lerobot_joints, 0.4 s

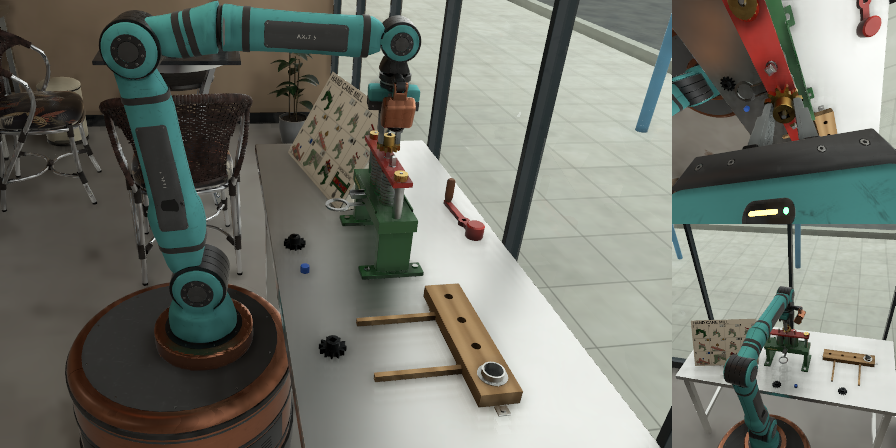R joints 6 -14 106 0 88 91, 511 -43 292, 0 0 -100, 99 -12 0, 27. Base. Camera 156 -1301 810, 16 85 -50, 99 -16 5
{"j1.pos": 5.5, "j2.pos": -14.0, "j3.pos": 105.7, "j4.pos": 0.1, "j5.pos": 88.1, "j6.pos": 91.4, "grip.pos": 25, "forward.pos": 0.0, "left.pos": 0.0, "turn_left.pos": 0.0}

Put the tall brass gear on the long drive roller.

{"j1.pos": 5.5, "j2.pos": -14.1, "j3.pos": 106.8, "j4.pos": 0.1, "j5.pos": 87.0, "j6.pos": 91.4, "grip.pos": 14, "forward.pos": 0.0, "left.pos": 0.0, "turn_left.pos": 0.0}
